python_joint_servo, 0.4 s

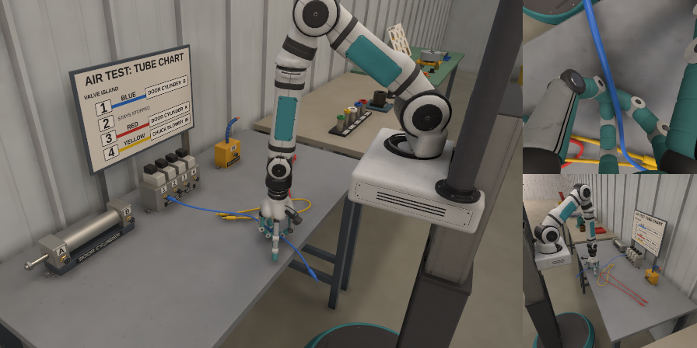R joints -20 46 130 -2 3 16, 385 120 6, 0 0 -100, 99 11 0, 0, tips 0 -5 135, 107 -35 134, 6 3 136, -6 4 136, -107 -35 134. Torso joints 837. Base. Camera -3 1024 771, 38 -78 -49, -89 -45 3
arm.servo_j([-0.353, 0.809, 2.275, -0.033, 0.054, 0.274])
arm.gripper.move(0.000)
arm.move_thumb(0.000, -0.005, 0.135)
arm.move_index(0.107, -0.035, 0.134)
arm.move_middle(0.006, 0.003, 0.136)
arm.move_ring(-0.006, 0.004, 0.136)
arm.move_little(-0.107, -0.035, 0.134)
torso.move(0.837)
base.move(0.000, 0.000, 0.000)

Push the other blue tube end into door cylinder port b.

arm.servo_j([-0.370, 0.734, 2.289, 0.002, 0.114, 0.394])
arm.gripper.move(0.017)
arm.move_thumb(0.000, 0.016, 0.112)
arm.move_index(0.099, -0.032, 0.140)
arm.move_middle(-0.010, -0.014, 0.115)
arm.move_ring(0.010, -0.014, 0.115)
arm.move_little(-0.100, -0.032, 0.140)
